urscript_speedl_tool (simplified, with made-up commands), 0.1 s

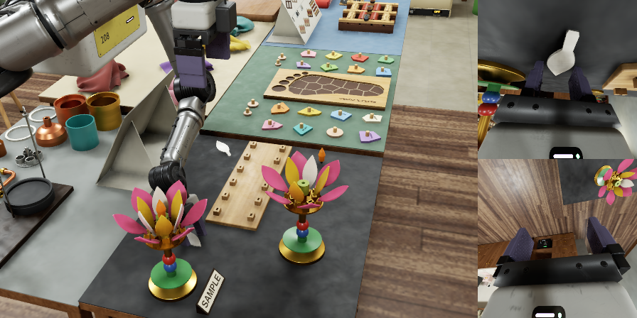R -65 325 753, 0 100 0, 31 0 95, 94. L -169 955 1076, 33 87 -36, 74 0 68, 46. Base. Camera 975, -3 55 83, 100 5 0

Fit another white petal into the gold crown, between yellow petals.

right: speedl(in_tool([0.000, 0.000, 0.000, 0.00, 0.00, 0.00]), a=5)
right: rq_move(0)
left: speedl(in_tool([0.000, 0.000, 0.000, 0.00, 0.00, 0.00]), a=5)
left: rq_move(170)
set_base([0.000, 0.000, 0.00])
